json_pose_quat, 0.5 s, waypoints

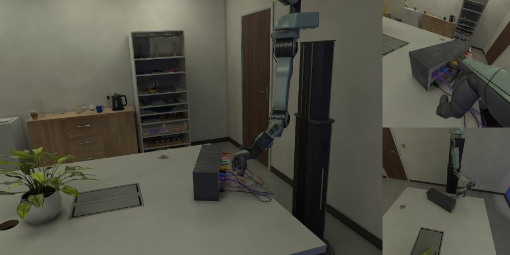R 468 233 926, 36 1 -93, 4 -100 0, 23, tips 22 27 129, 22 86 130, 8 53 89, -13 48 80. Base. Camera 927 1598 1574, -16 -95 -26, -98 18 -5
{"arm": {"position": [0.468, 0.233, 0.926], "rotation": [0.003, -0.983, -0.021, -0.181], "gripper": 0.023, "thumb": [0.022, 0.027, 0.129], "index": [0.022, 0.086, 0.130], "middle": [0.008, 0.053, 0.089], "ring": [-0.013, 0.048, 0.080]}, "base": [0.000, 0.000, 0.000]}

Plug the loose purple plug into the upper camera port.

{"arm": {"position": [0.450, 0.259, 0.925], "rotation": [0.019, -0.979, -0.091, -0.183], "gripper": 0.024, "thumb": [0.022, 0.026, 0.129], "middle": [0.008, 0.052, 0.089]}}
